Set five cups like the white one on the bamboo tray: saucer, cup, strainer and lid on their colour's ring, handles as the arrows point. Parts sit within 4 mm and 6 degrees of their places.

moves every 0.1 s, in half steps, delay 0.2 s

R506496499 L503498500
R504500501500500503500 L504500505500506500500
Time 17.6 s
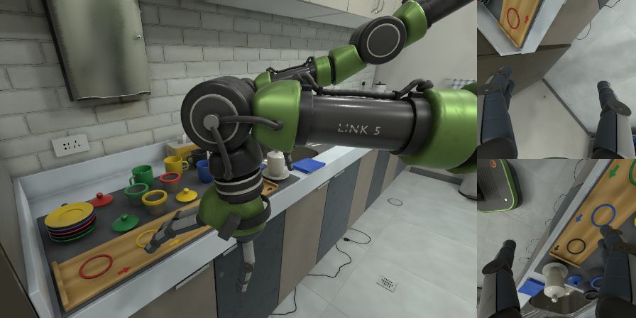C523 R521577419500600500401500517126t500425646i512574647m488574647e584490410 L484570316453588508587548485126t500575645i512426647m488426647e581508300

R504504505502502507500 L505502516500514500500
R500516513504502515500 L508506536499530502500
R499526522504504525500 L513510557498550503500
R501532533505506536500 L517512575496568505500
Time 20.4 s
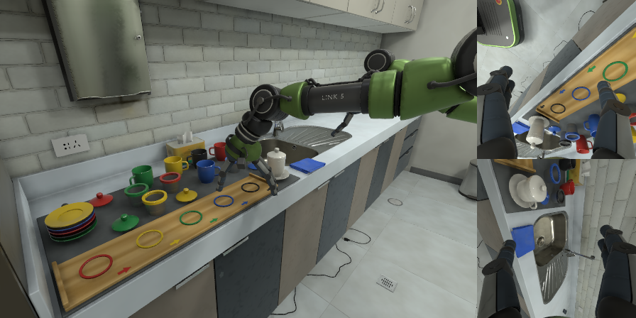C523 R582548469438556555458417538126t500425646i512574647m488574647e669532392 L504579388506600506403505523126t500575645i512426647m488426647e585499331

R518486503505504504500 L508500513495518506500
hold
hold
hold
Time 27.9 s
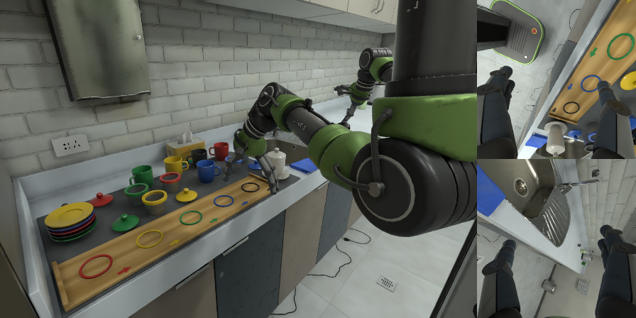C523 R609545502489552585493415552126t500425646i512574647m488574647e625531384 L506579395500600500410500544126t500575645i512426647m488426647e547530305

L524498451500490500500 B515506480
L523498452500490500500 B515506480
L522498454500490500500 B514506481
L522500454500490500500 B514506482
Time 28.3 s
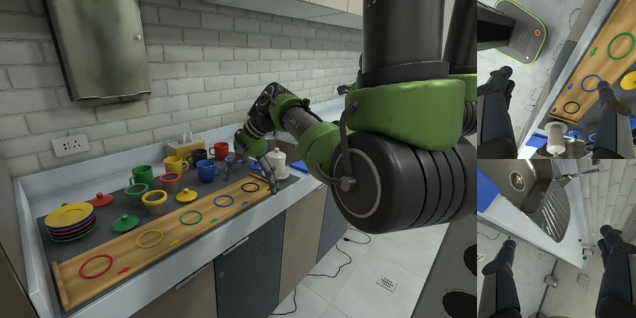C523 R613545505495552585497415552126t500425646i512574647m488574647e620531386 L506579395500600500410500544126t500575645i512426647m488426647e537527303

L520500453500490500500 B514506482
L520500453500490500500 B514506482
L521500455500492500500 B513506482
L519500457500492500500 B513506482
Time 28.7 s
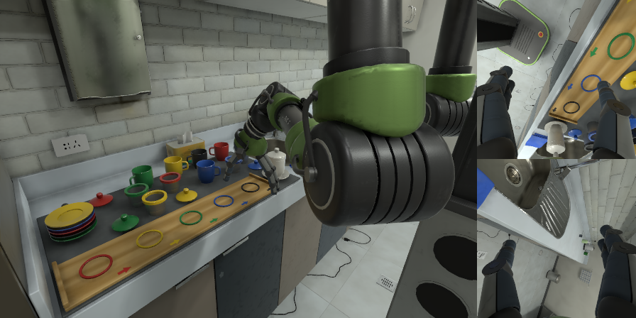C523 R615545506499552585500415552126t500425646i512574647m488574647e616531387 L506579395500600500410500543126t500575645i512426647m488426647e528524301

L518500459498492499500 B513505483
L518500459498492499500 B512505484
L519500461500492500500 B512505484
L519498461500492500500 B512505485
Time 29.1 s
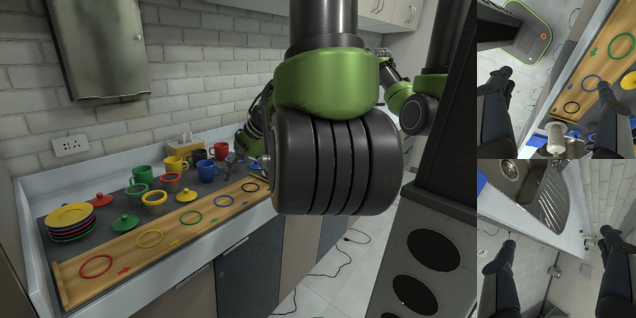C523 R618545507503552585502415552126t500425646i512574647m488574647e614531388 L506579395500600500410500544126t500575645i512426647m488426647e520522301

L517500463500492500500 B511505485
L515500466500492500500 B510505486
L515500466500492500500 B510504486
L515498466 B510504487
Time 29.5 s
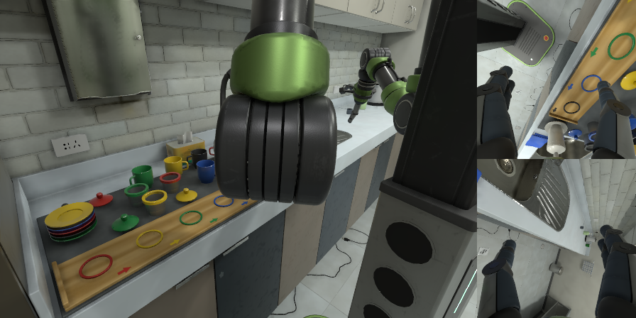C523 R621545509508552585505415552126t500425646i512574647m488574647e610531390 L507579395500600500410500544126t500575645i512426647m488426647e505519303

L515500469498494499500 B510504487
L514500471498494499500 B509504488
L513500472500494500500 B509504489
L511500471500494500500 B508504490
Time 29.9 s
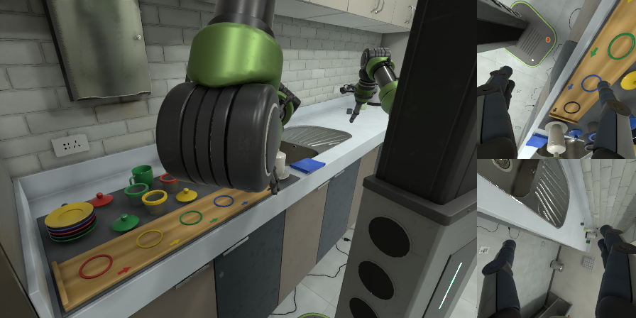C523 R623545509511552585507415552126t500425646i512574647m488574647e608531391 L507579395500600500410500544126t500575645i512426647m488426647e493516307

L510498473 B508503490
L511498476500496500500 B507503490
L511498478500496500500 B506503491
L511500478500496500500 B506503492
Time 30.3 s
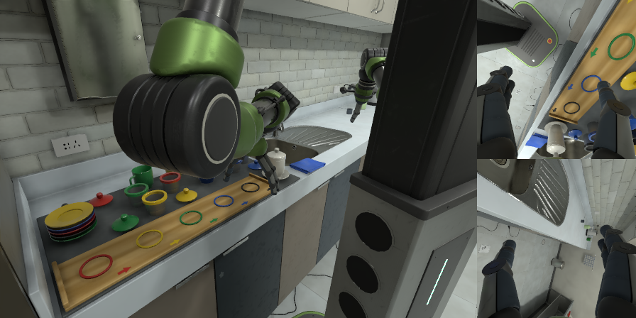C523 R624545510514552584508415551126t500425646i512574647m488574647e606531393 L506579395500600500410500544126t500575645i512426647m488426647e482514312

L508500479500496500500 B506502493
L509500482500496500500 B505502493
L506500485 B504502494
L508500486500496500500 B504502494
